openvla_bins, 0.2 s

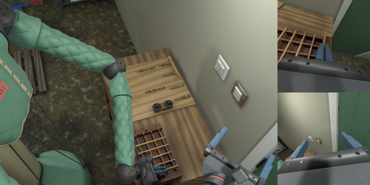R 261 130 637, 63 -55 54, 77 48 -42, 110. L 112 355 1199, 78 12 61, 31 78 -55, 4. Camera 1285, 0 -58 -81

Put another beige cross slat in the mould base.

128 128 128 128 128 128 255 128 127 129 128 128 128 1
